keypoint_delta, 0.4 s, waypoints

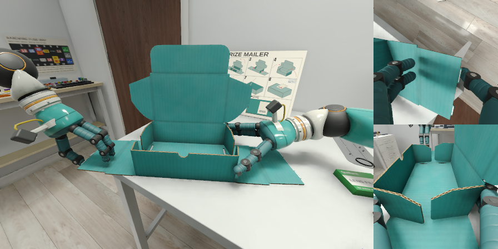R 106 205 293, -95 31 6, 6 -1 100, 126, tips 0 -91 137, 12 78 147, -12 70 148. L -233 234 271, 44 90 -4, -89 45 7, 66, tips 0 44 145, 12 -40 146, -12 -39 147. Base. Head -3 27. Camera 250, 0 45 89, 100 0 0

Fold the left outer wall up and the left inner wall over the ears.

R500501500500499500500499500t500502502i500497502m500500500 L498494500515497500504495501t500497500i500499500m500499500
